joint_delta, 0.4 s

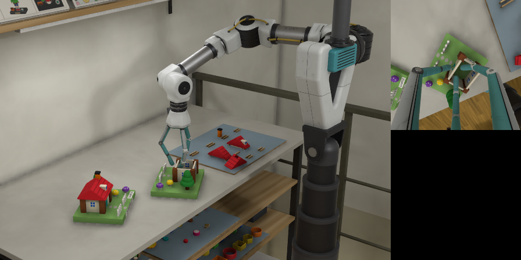R joints 94 -10 -116 69 -78 66 41, 452 219 75, 1 0 -100, -82 -58 -1, 28, tips 0 -21 200, 17 10 199, -17 11 199. Torso joints 410. Base. Camera -922 1676 1001, 62 -69 -37, -75 -66 0

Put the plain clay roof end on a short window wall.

R546627514638486509352501t500500500i499499500m500500500 B500500500
